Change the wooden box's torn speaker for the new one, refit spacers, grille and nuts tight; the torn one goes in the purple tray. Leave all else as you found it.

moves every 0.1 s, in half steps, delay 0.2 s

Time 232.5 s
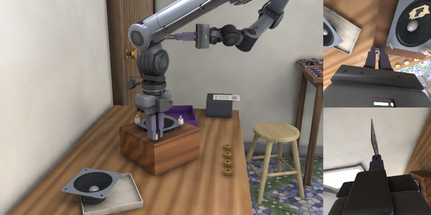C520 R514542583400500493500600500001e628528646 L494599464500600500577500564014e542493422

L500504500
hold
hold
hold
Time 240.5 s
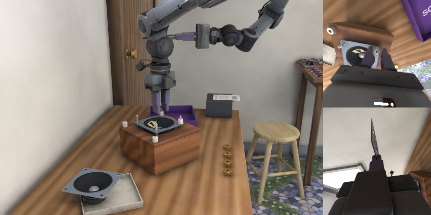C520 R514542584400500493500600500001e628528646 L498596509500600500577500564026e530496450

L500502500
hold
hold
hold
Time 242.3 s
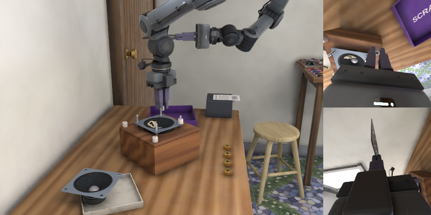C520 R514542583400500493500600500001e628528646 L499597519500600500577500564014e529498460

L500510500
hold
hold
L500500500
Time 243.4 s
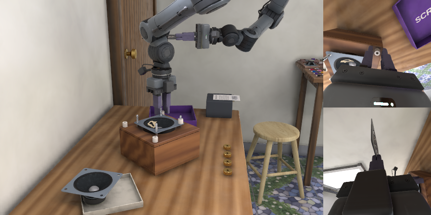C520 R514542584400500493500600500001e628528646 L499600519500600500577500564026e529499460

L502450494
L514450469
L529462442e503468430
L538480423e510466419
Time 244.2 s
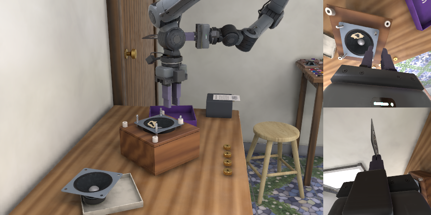C520 R514542583400500493500600500001e628528646 L510588498499600500577500564026e533489436

L514510469
L507508488
hold
L500500500
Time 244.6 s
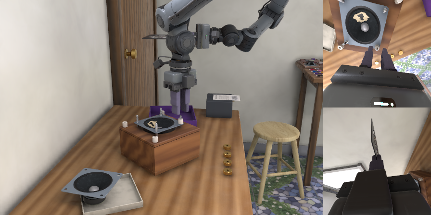C520 R514542583400500493500600500001e628528646 L514589490500600500577500564026e537489428

hold
L498502500
L498508500
L500514500
L500522500
L500526500
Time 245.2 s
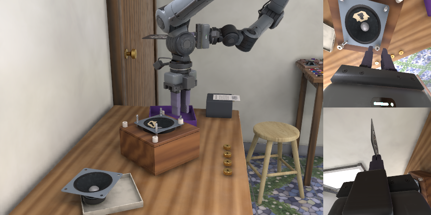C520 R514542583400500493500600500001e628528646 L514590490500600500577500564026e537490428

L500524500
L498518500500500500474
L498510500
L500504500
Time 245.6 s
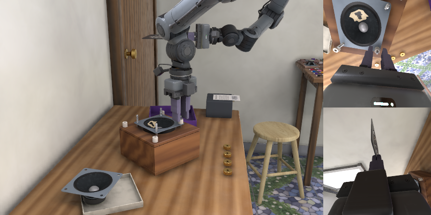C520 R514542583400500493500600500001e628528646 L514596490500600500577500564026e537492430

hold
hold
hold
L500490500
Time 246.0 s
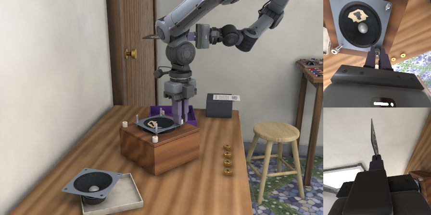C520 R514542583400500493500600500001e628528646 L514597490500600500577500564014e537493430

L500478500
L498462498
L504454498
L528468496
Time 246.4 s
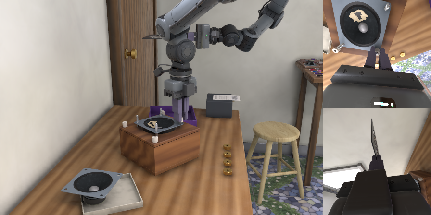C520 R514542583400500493500600500001e628528646 L514593490500600500577500564014e537491428

L550494496
L548528496
L532554498
L514550499
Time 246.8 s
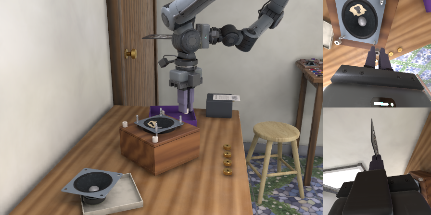C520 R514542583400500493500600500001e628528646 L521589489500600500577500564014e539490425

L504536500
L500522500
L500516500500500500512
L500508500
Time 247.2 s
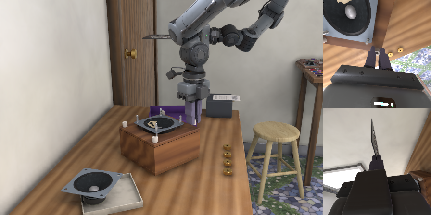C520 R514542583400500493500600500001e628528646 L524599489500600500577500564014e540495426

L500504500
hold
hold
hold
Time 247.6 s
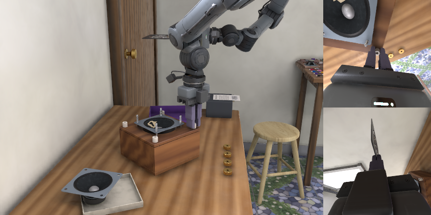C520 R514542583400500493500600500001e628528646 L524600489500600500577500564020e540495427

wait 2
L500496500
L500488500
L500476500
L500466498502500500486e499480490
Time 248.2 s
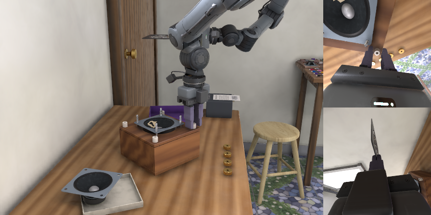C520 R514542583400500493500600500001e628528646 L524600489500600500577500564026e540495426

L499454492502494504500e504472478
L501452486503486508500e513472467
L499468490511474515500
L496488494514462521500
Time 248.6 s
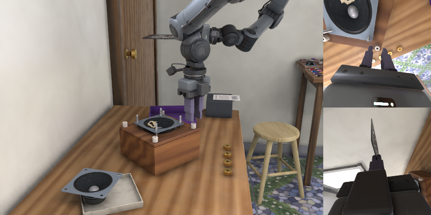C520 R514542584400500493500600500001e628528646 L524591488498600501575501566022e541489422

L496498498518456521500
L494500500522456522500
L494498498524456522500
L496498498527458520500
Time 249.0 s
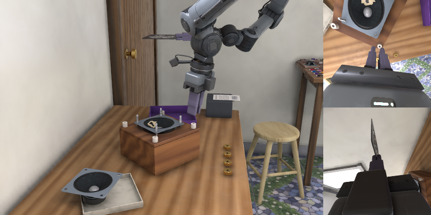C520 R514542584400500493500600500001e628528646 L523588487481598510552502585012e550489411

L496498498527460520500
L494498498529460518500
L494498498533460519500
L496498498535462517500
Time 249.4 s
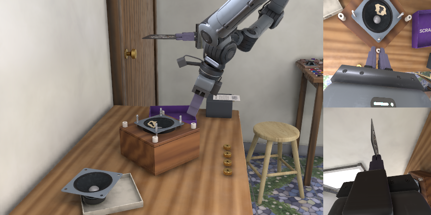C520 R514542583400500493500600500001e628528646 L522588486462590519523489597012e560489403

L496496496537464517500
L494496498539466515500
L494498498539466515500
L494498498541468515500
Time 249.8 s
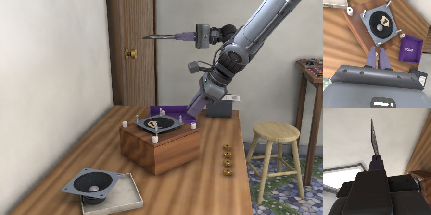C520 R514542583400500493500600500001e628528646 L521587485444578528497464593012e568490399

L496498498543470513500
L496496496543472511500
L496496496545474512500e505534514
L496496498547476512500
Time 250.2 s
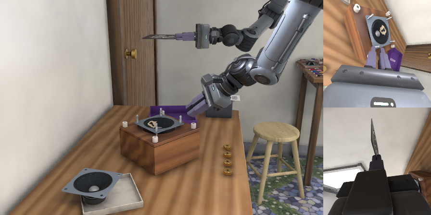C520 R514542583400500493500600500001e628528646 L520587485430562535481436574012e571497400

L494496498549478510500
L496498498549480510500
L496498498549482510500
L496500496548484508500
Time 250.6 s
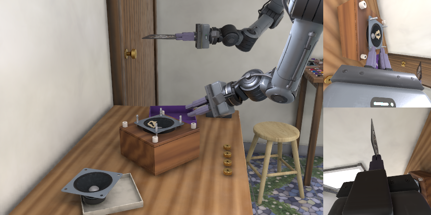C520 R514542583400500493500600500001e628527646 L519586484419542541476412542012e573506404

L492516495535490509500
L488530495519496512500
L488532501509500513500
L490528505505500508500e512536523
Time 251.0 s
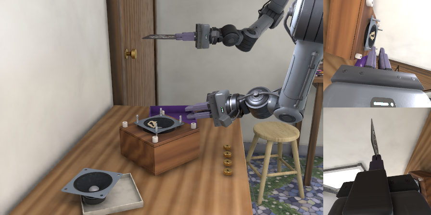C520 R514542583400500493500600500001e628527646 L518588483413523543480403511012e575516410

L492516503e511520511
hold
hold
hold
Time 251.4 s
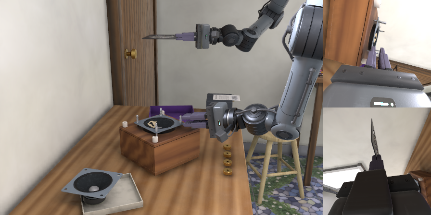C520 R514542584400500493500600500001e628528646 L516593483412517544485401507012e577521413

L498508502
L496516502
L496520504
L496520504
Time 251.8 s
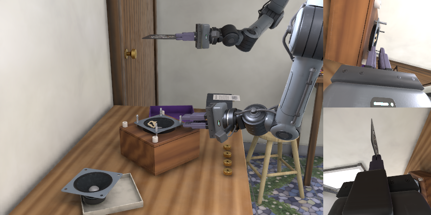C520 R514542583400500493500600500001e628528646 L516594483412517544485401507012e577522414

L492514503
L490504505
L488500505
L487500507
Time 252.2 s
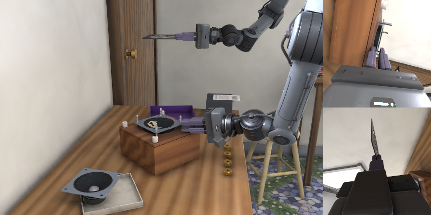C520 R514542583400500493500600500001e628528646 L514598484412517544485401507012e577524416

L489500507
L490500505500500502500
L490498505503500508500
L492494505507500513500
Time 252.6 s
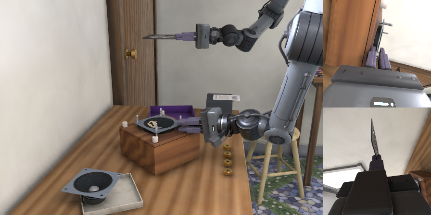C520 R514542583400500493500600500001e628528646 L512598485412517544485401507012e577524417

L496494504507500513500
L494492502505500512500
L496494502503500508500
hold
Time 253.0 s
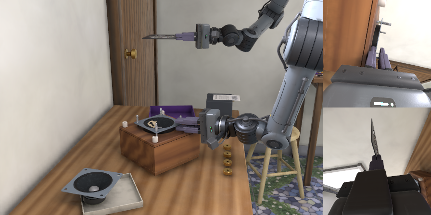C520 R514542583400500493500600500001e628528646 L511597486411507544494400503012e578529421

hold
L500500500500500500487
Le508502497
hold
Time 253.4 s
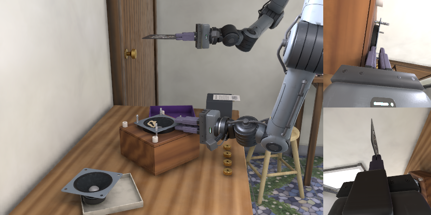C520 R514542583400500493500600500001e628528646 L510596486410505544496400502012e578529422

hold
L498498500
hold
hold
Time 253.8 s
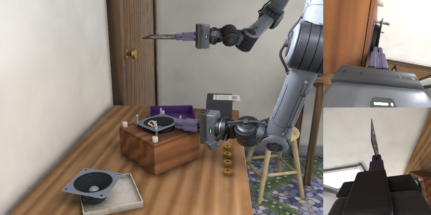C520 R514542583400500493500600500001e628528646 L510597486411505544495400503002e579529421

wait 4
L498496500
hold
hold
hold
L500488500502500504500e508500497
L500478500504500504500e513498491
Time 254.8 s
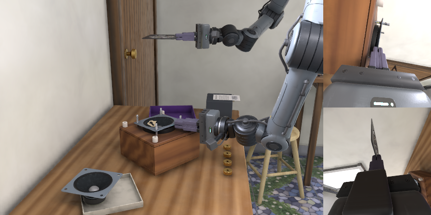C520 R514542583400500493500600500001e628528646 L510596486411506544495400503002e579529421

L498474498504500504500e509494489
L498468498504500506500e507492487
L498460500502500506500e510488481
L498450500502500506500e510480473
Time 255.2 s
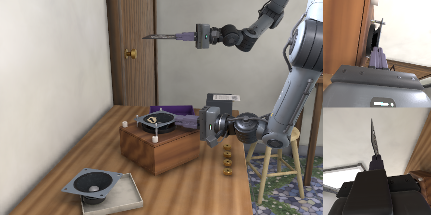C520 R514542584400500493500600500001e628528646 L510592486411504544497400501002e581527418

L498434500
L500422504
L500422528
L504432558502504502500
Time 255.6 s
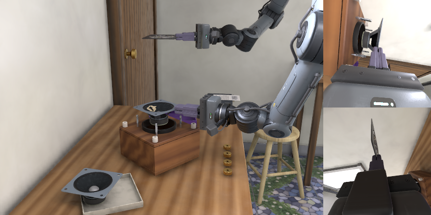C520 R514542584400500493500600500001e628528646 L510580486410502544498400501002e581520410

L509454589502508502500
L510474603500512502500
L511486611500514500500e481532543
L511490611500514500500e478534548
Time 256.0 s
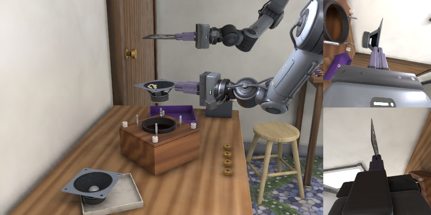C520 R514542583400500493500600500001e628528646 L512568501412502548498400501002e579521412

L511496611500514500500e482538555
L511502611500514500500e483538559
L512514609500514500500e485538565
L512526605500514500500e489538569
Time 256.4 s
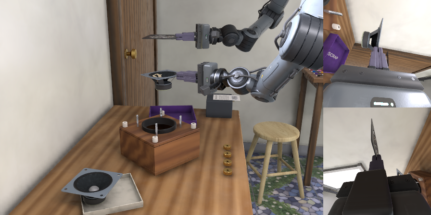C520 R514542583400500493500600500001e628528646 L514567526418504557497400502002e574529424

L511546595500512500500e494538572
L511562585498512500500
L511578571498512500500
L507586559500512500500
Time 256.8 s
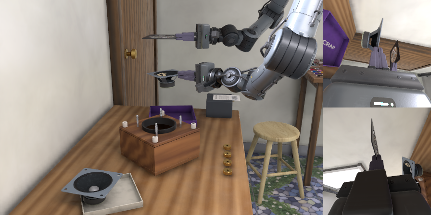C520 R514542583400500493500600500001e628528646 L517575549424506565496400504002e573537440

L505586542500508500500
L502576528
L501558514
L502540506
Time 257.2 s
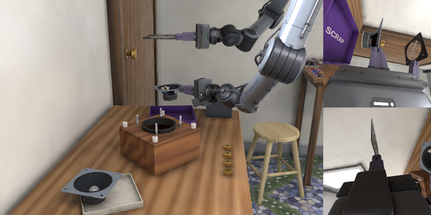C520 R514542584400500493500600500001e628528646 L518594561429507570495400505002e576543455

L500520500
hold
hold
hold
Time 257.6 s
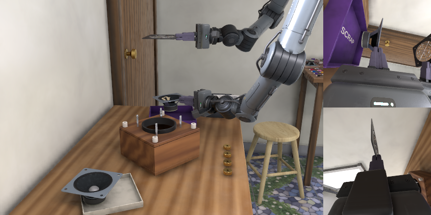C520 R514542583400500493500600500001e628528646 L518601562429508570495400506002e579545460

L500514500
L500530500
L502538502
L502538500
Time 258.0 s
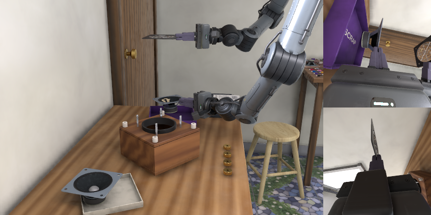C520 R514542583400500493500600500001e628528646 L519605562429507570495400506002e580546463

L500528500
L500514500
L500506500
L500504500502500500510
